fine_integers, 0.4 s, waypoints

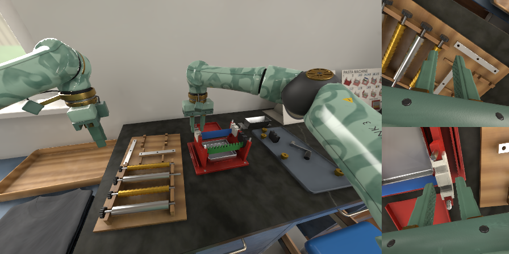R 591 -138 1041, -4 0 -100, -1 100 0, 28. L 518 183 1096, -4 0 -100, 97 26 -4, 22. Base. Head -12 34. Camera 171 -19 1348, 81 -18 -57, -21 -98 0
59095,-13787,104118,89,-30982,49,2827,51790,18326,109629,-18966,-24671,417,2202,0,0,0,-2147,6003

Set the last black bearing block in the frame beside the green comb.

58818,-17814,108537,-238,-31031,67,3327,51757,18347,109646,-18968,-24674,414,2202,-3,19,0,-2143,6003
